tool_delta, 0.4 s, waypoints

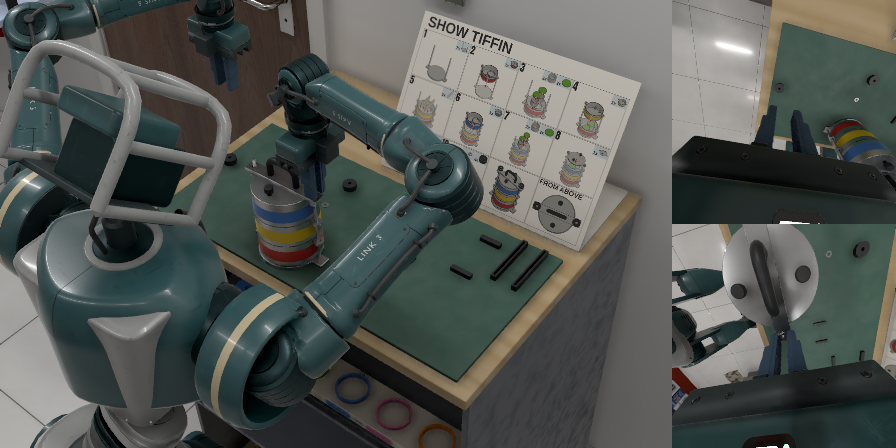R -91 998 1167, 0 100 0, 64 0 77, 10. L -255 979 1456, 0 100 1, 77 0 -64, 21. Base. Camera 1177, -4 68 73, 100 6 0

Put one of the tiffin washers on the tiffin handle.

R501499495500500500490 L500500499 B500500500
